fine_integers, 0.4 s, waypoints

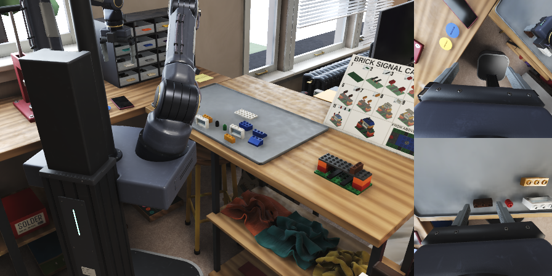R 518 -33 44, 0 0 -100, -51 -86 0, 60. L 433 187 268, 0 0 -100, 0 -100 0, 110. Base. Camera -863 -586 700, 84 27 -48, 29 -96 -3
51817,-3298,4399,30248,-8299,10,6031,43323,18712,26846,31415,0,-31,11000,0,0,0

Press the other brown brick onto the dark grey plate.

51844,-3389,2284,30245,-8305,6,6031,43351,18732,26826,31419,0,-17,11000,1,-1,-1
